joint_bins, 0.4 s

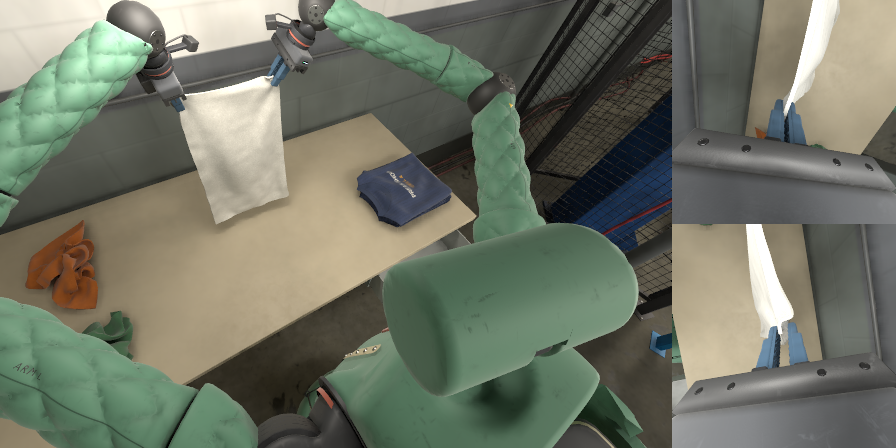R joints 101 45 -81 96 104 -73 -42, 855 -145 1344, 26 48 -84, 95 1 30, 13. L joints 105 38 -84 96 92 -88 -32, 853 114 1344, 30 -13 -94, -95 0 -30, 3. Torso joints 750. Base. Camera 113 201 1828, 43 -38 -82, -56 -83 9

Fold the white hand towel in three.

120 124 126 120 129 127 123 14 122 125 124 120 129 132 123 0 128 128 128 128
